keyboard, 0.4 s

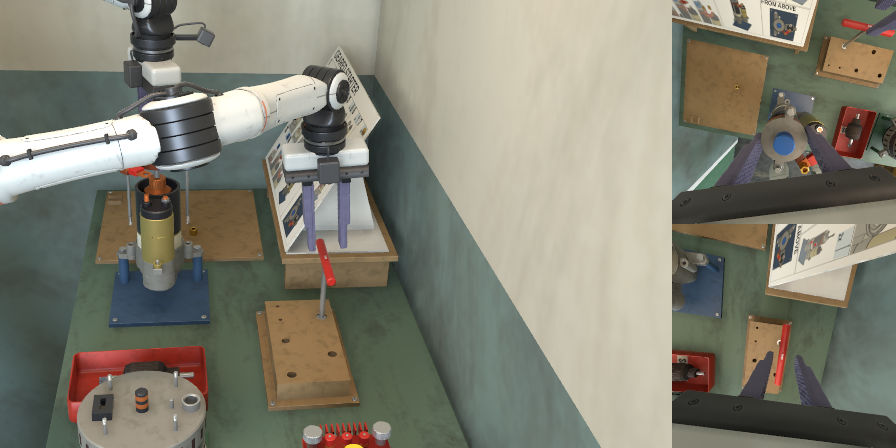R 30 668 1197, 8 100 1, 98 -8 16, 39. L -262 580 1305, 0 100 0, 49 0 -87, 75. Base. Camera 846, 3 47 88, 100 -7 0

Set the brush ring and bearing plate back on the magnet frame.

L> f8 x10
